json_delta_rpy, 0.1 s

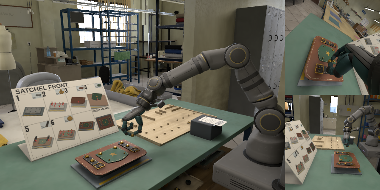R 417 372 98, -13 13 -98, 44 89 6, 4, tips 15 26 90, 15 48 92, 6 37 55. Base. Camera -171 876 450, 70 -67 -24, -69 -72 -1

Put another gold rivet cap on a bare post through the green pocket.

{"arm": {"position": {"x": 0.2, "y": 23.2, "z": -0.8}, "rotation": {"roll": -0.1, "pitch": 0.1, "yaw": -1.0}, "grip": 0.00}}
